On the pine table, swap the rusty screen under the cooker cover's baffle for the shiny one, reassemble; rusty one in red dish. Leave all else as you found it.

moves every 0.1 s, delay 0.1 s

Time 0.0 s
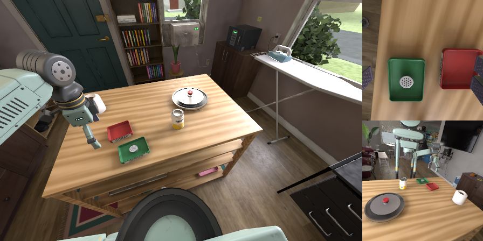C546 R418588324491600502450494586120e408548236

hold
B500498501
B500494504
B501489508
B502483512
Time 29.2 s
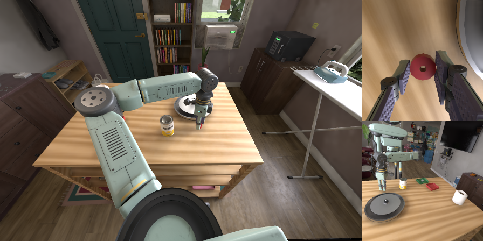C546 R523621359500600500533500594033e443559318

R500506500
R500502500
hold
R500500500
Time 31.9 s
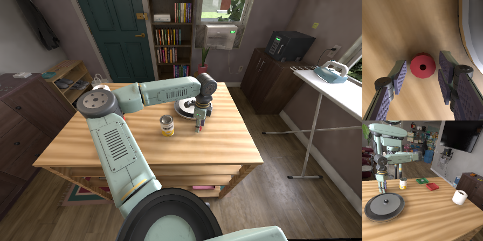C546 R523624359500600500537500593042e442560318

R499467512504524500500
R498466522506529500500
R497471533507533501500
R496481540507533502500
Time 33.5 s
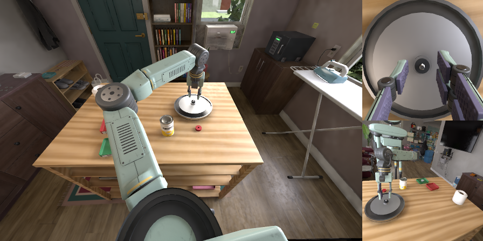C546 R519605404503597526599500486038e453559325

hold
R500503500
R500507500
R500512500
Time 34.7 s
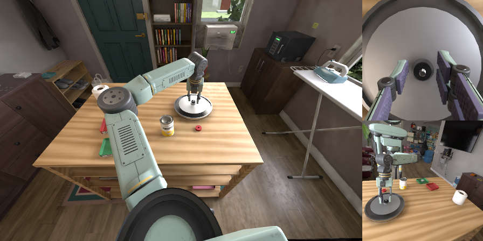C546 R519613404503596526599500486038e452563325

hold
R500500500
hold
hold
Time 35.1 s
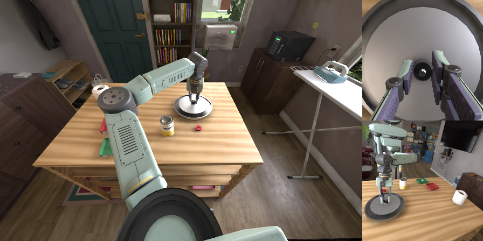C546 R518613404503596526599500486023e452563325

hold
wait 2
R500495500
R500489499
R501483498
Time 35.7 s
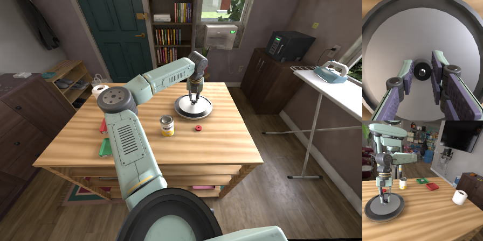C546 R519612404503596526599500486023e452563325

R503481495500501500500
R511485486500502500500e499496498
R518491475500503500500
R525496464500504500500
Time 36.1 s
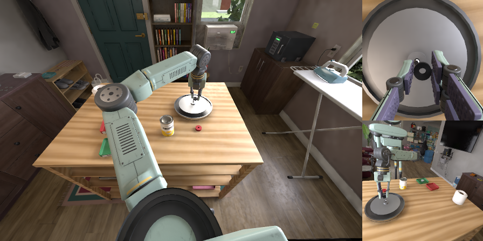C546 R522605400504596526599500484023e452559325

R529498458500504500500
R532502454499505500500
R532507456499505500500
R530518458499505499500
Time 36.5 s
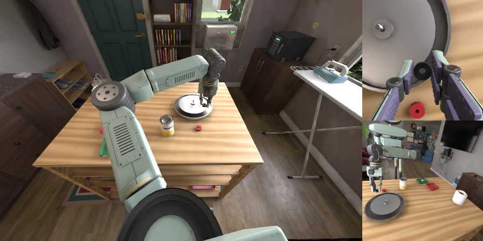C546 R533605383505596526598501478023e451557324

R525527464499504499500
R516533476499504500500
R510534487500504500500
R504528494
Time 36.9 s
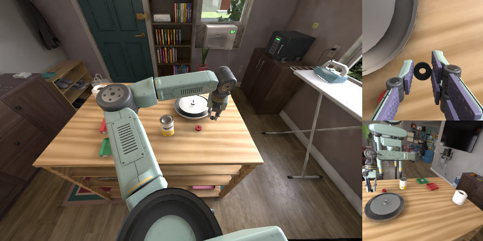C546 R543616370507596526596500472023e452560325

R502521498
R500511500500501500500
R500507500500501500510
R500503500
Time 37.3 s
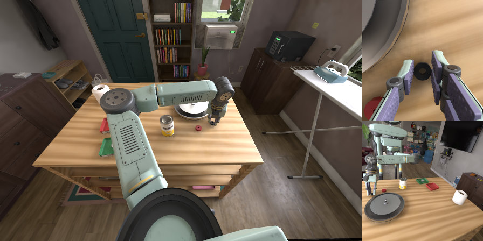C546 R543624369508596526595500470023e452564326

hold
hold
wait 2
R500495500
R500488500500500500514
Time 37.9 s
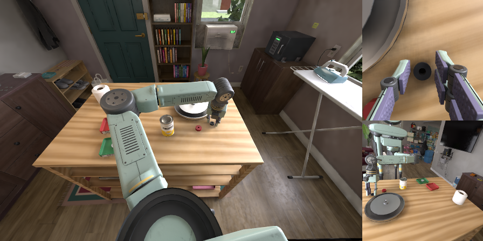C546 R543624369508596526595500470033e452565326

R498478502501499500500
R496470505501497499500
R490465514503496499500
R483466524503496499500e492489493
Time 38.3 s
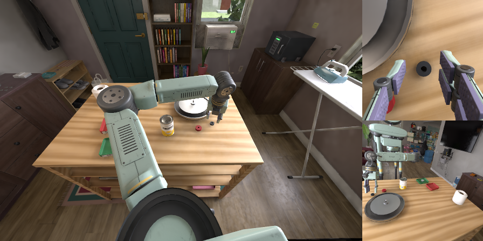C546 R543616370508596527596500472047e452561325

R475474534504495499500e492495494
R471484541504495499500
R468493545505495499500
R468498545505495499500
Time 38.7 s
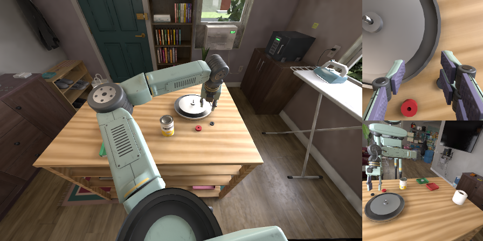C546 R534605382508594532598500478047e449558323

R472501538504496500500
R477501531503497500500
R483501523503497500500
R489502515
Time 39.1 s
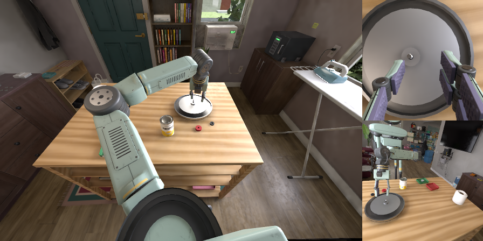C546 R521605399506593537599500484047e446560321

R495503508
R498504503501499500500
hold
R500501500
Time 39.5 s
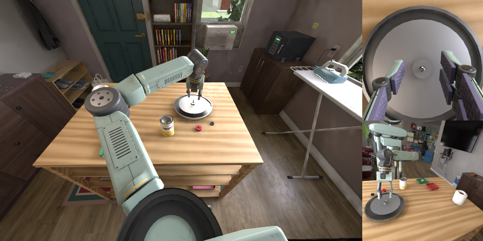C546 R518606403506592539599500486047e446561322

hold
hold
R500503500
R500508500
R500514500
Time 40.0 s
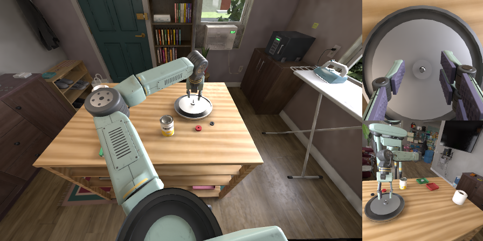C546 R518607403505592540599500486047e446561322

R500518500
R500516500
R500512499
R500508500
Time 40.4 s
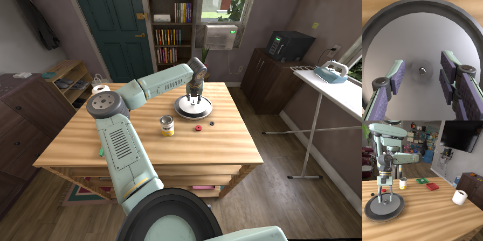C546 R518613403505592540599500486047e445564322

R500505500
hold
hold
R500500500500500500476
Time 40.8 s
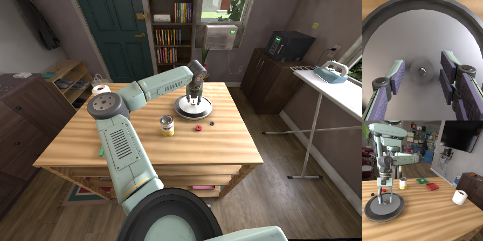C546 R518615403505592540599500486047e445565322

hold
hold
hold
hold
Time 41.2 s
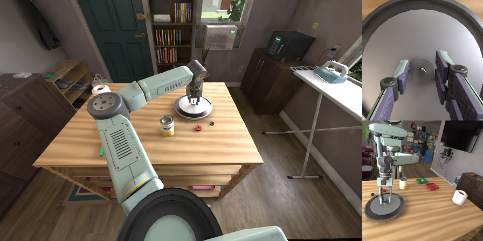C546 R518615403505592540599500486031e445565322

hold
hold
hold
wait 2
R500495500
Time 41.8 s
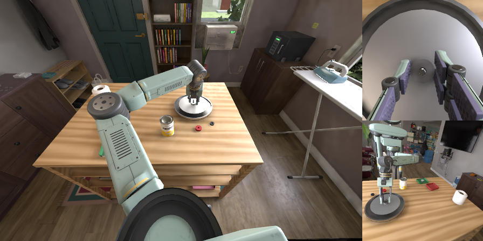C546 R518615403505592540599500486031e445565322

R500489500
R500481500
R499477500
R495479502
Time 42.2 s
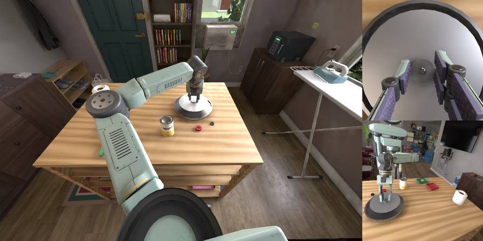C546 R518610403505592540599500486031e445563322

R487483505500499500500
R474490511500497500500
R463494515500496500500
R455497518500495500500
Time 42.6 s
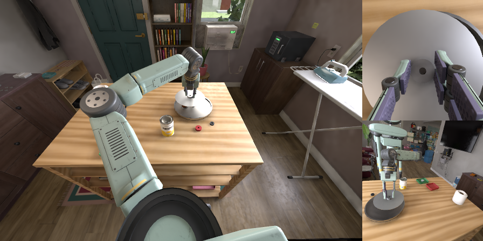C546 R511604406504592540599500489031e444560320

R450498520500495500500
R446499522501495500500
R447500521501495500500
R448503521500494500500
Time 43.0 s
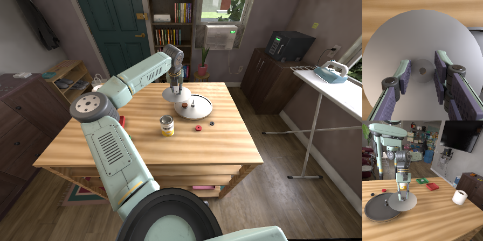C546 R489603415502592540600500496031e439561316

R449507520500494501500
R454517518501495501500
R460526516501495501500
R473533511500495500500
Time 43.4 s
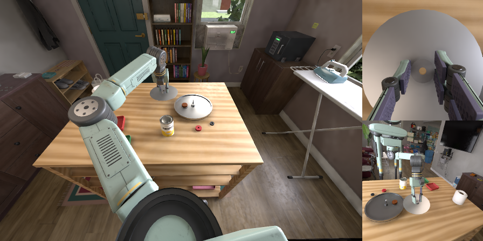C546 R469608423499592540600500504031e437564315

R486532506500496500500
R494528502
R498519501501499500500
R500511500
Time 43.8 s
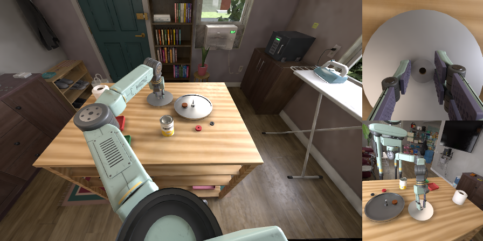C546 R463621425497592540600500508031e436571315

R501506500500500500511
hold
hold
hold
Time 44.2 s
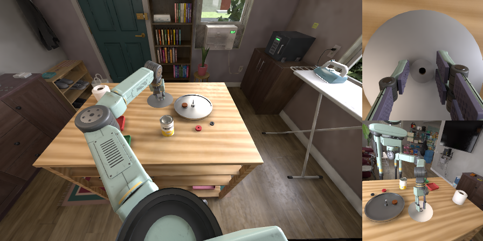C546 R463623425497592540600500509039e436572315

hold
hold
R500496500
R500491500500500500504
R501481499e501494500
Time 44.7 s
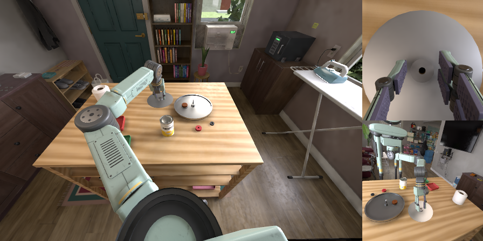C546 R463622425497592540600500509042e436572315

R504473498501501500500
R513468493503502500500
R522467488504503500500
R532475481504504501500
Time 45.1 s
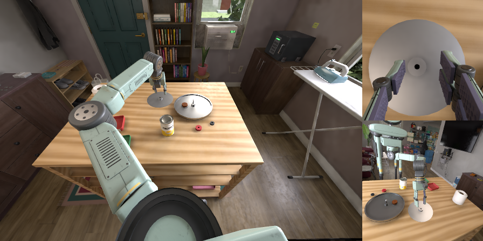C546 R467610423498590543600500507046e436568314

R540483477504504500500
R545492474503504500500
R545497474503504500500
R544500476504504500500
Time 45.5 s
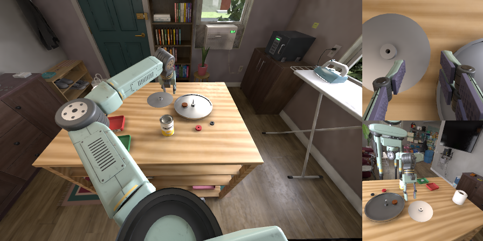C546 R484604414499588548600500501046e433563311

R542501477504504499500
R536501480503503499500
R529501484502502500500
R521501488501502500500
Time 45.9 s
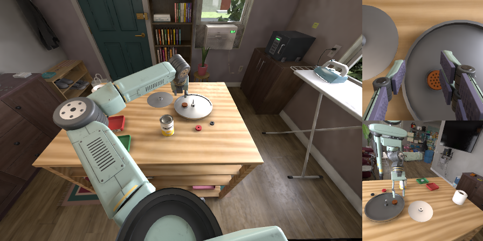C546 R500604405502585553600500496046e433561310

R514501492
R507502496
R502504499
hold
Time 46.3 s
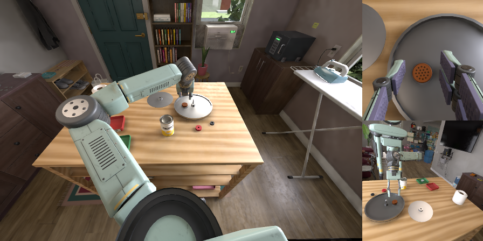C546 R505605402503584553600500495046e434561312

hold
R500500500
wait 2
R500504500
R500510500
R500519500
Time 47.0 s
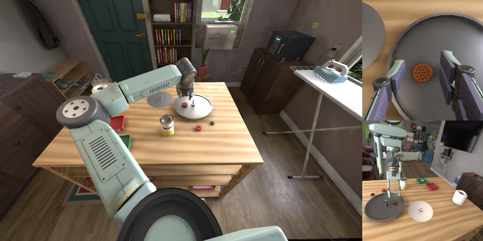C546 R505606402503585553600500495046e434562312

R500524500
R500523500
R500518500
R500511500
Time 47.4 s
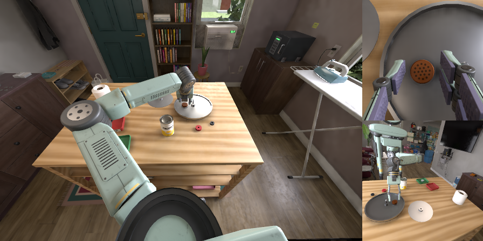C546 R505615402503585553600500495046e433566312

R500507499
hold
hold
R500500500501500500486
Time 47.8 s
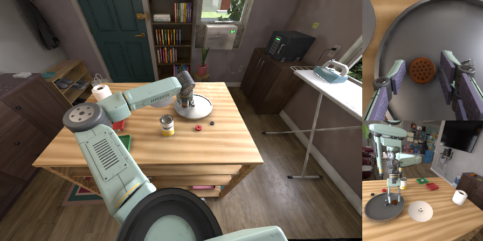C546 R505618402503585553600500495046e433567312

hold
hold
hold
hold
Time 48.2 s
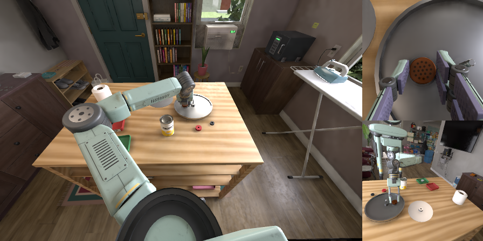C546 R505618402503584554600500495036e433568312

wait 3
R500495500
R500489500
R500482500
R498478500500499500500
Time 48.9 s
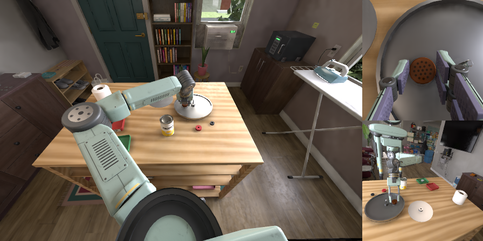C546 R505616401503584554600500495035e433566312

R490474497500496500500
R479473493500494500500
R466479486500492500500
R456487483500491500500e478496473
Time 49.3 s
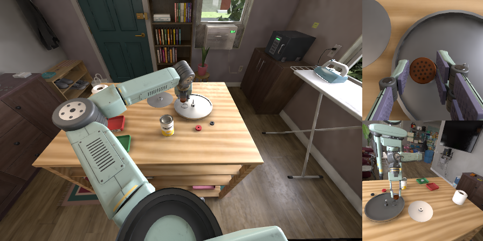C546 R501606400500584554600500500035e431561309

R449493481499490500500e475501469
R447497481499490500500e476502467
R449500481500490500500e479500466
R449501480500489500500e480500464
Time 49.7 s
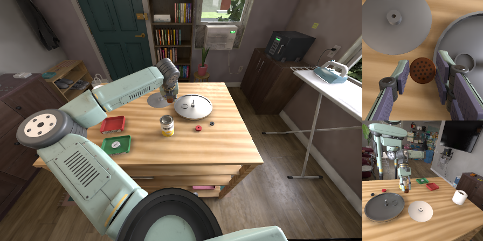C546 R481603392493584553599500513035e422561296

R448500480500489500500e482501464
R446500480499489500500
R447500480499490501500
R449500481500490501500
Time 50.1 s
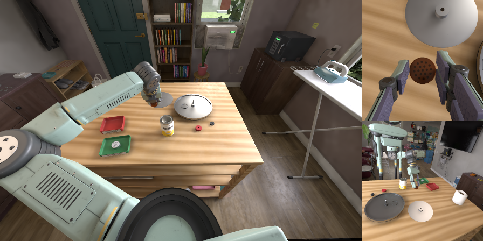C546 R459603384485584552596499528035e414562281

R449499481500490500500
R449499480500490500500
R447500480500489500500
R448501480500489501500
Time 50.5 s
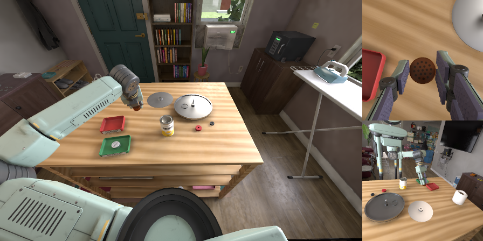C546 R437603375478584549591499542035e409563266

R449503481499490501500
R451505481500491500500
R460509484500492500500
R470513488500493500500
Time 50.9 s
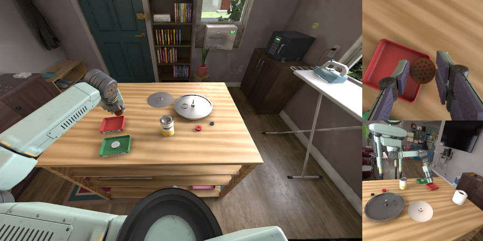C546 R416604367471584545584500555035e407565254

R481515493500495501500
R490514496500496500500
R497510499
R500506500
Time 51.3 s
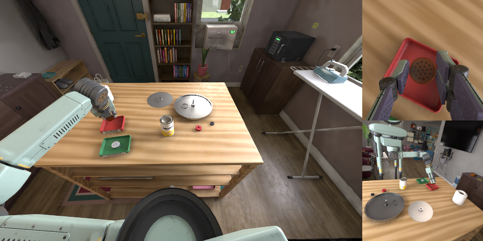C546 R407609364467584543579500561035e407568250

hold
hold
hold
R499503501
R499508501
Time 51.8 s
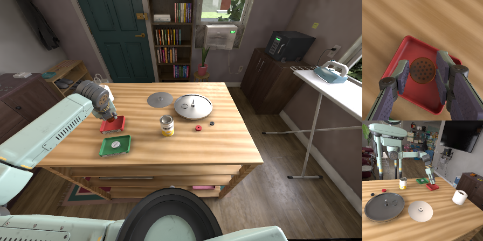C546 R407611364467584542579500562035e407568250

R499515501
R500519500
R500518500
R500513500
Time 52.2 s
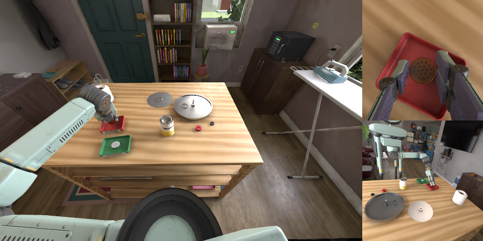C546 R406617364467584542579500562035e407571250

R500509500
R500505500500500500510
hold
hold
